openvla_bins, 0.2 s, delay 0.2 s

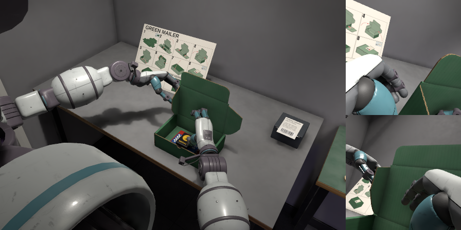R 80 48 1162, -26 -7 96, 22 -97 -1, 82, tips 22 7 150, 30 110 154, 6 109 155. L 8 -80 1197, 68 74 1, -56 53 -64, 40, tips 20 -29 153, 30 -90 155, 6 -89 155. Base. Camera 900, 2 -75 -66

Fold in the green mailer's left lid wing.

128 128 128 128 128 128 206 128 128 128 128 128 128 128 127 128 137 129 127 127 129 126 61 128 127 128 128 131 128 128 130 128 128 128 128
